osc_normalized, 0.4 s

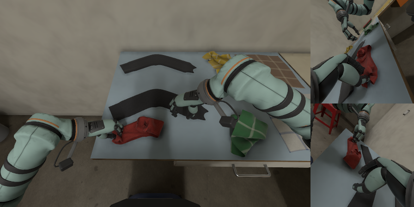R 435 -87 207, -1 -6 -100, 35 93 -6, 28, tips 12 19 104, 18 59 106, 3 59 106. L 396 130 144, 12 -23 -97, -44 86 -26, 1, tips 13 -29 105, 17 -42 105, 7 -43 105. Base. Head 0 38. Camera 226 0 568, 58 0 -82, 0 -100 0

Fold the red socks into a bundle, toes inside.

[0.006, -0.257, 0.005, 0.100, -0.033, -0.120, 0.27, 0.000, 0.000, 0.000, 0.000, 0.000, 0.000, 0.000, 0.007, 0.000, 0.000, -0.002, 0.000, 0.000, 0.000, 0.000, 1.00, 0.000, 0.000, 0.000, 0.000, 0.000, 0.000, 0.000, 0.000, 0.000, 0.000, 0.000, 0.000, 0.000, 0.000]
